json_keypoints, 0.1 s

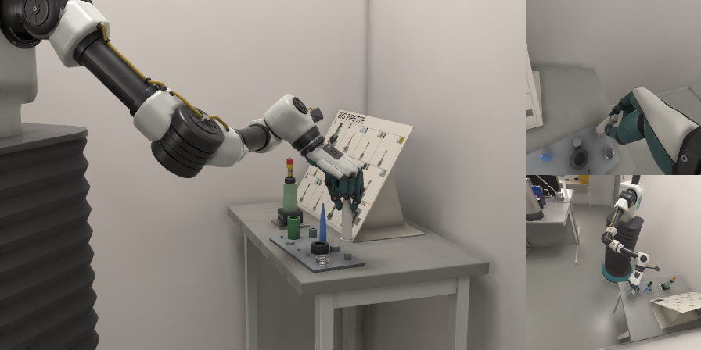R 378 -602 127, 17 -4 -98, -5 -100 3, 5, tips 15 33 124, 16 62 126, 6 44 65, -9 41 57, -21 41 52. Base. Camera -945 -1038 468, 89 42 -20, 43 -90 -1
{"arm": {"points": [357.0, -596.7, 244.6, 378.6, -589.2, 126.1, 377.4, -614.1, 127.0], "thumb": [14.9, 32.8, 124.4], "index": [15.8, 61.8, 125.7], "middle": [6.4, 43.7, 65.0], "ring": [-9.4, 40.9, 57.5], "little": [-21.3, 40.9, 52.3]}, "base": [0.0, 0.0, 0.000]}

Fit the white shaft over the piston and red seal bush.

{"arm": {"points": [380.0, -574.8, 279.8, 401.2, -569.5, 161.4, 400.3, -589.5, 162.0], "thumb": [16.2, 44.9, 120.5], "index": [16.6, 50.8, 121.7], "middle": [6.4, 44.7, 63.3], "ring": [-9.9, 41.5, 56.9], "little": [-21.2, 41.3, 51.1]}}
